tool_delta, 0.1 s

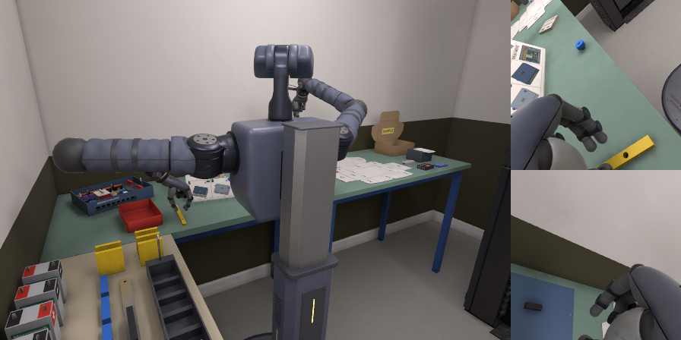R 222 215 1599, 3 100 7, -9 -7 99, 12, tips 15 28 124, 15 66 125, 6 44 74, -10 40 66, -22 39 59. L -287 494 1047, 0 100 0, -91 0 -42, 21, tips 15 -30 124, 24 -66 126, 6 -65 125, -10 -40 66, -22 -39 59. Base. Camera 547, 0 31 95, 100 -1 0

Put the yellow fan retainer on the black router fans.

R500500500500500500501t500500500i500500500m500500500r500500500l500500500 L500500506500500500503t500502501i500500500m500499501r500500500l501500500 B500500500
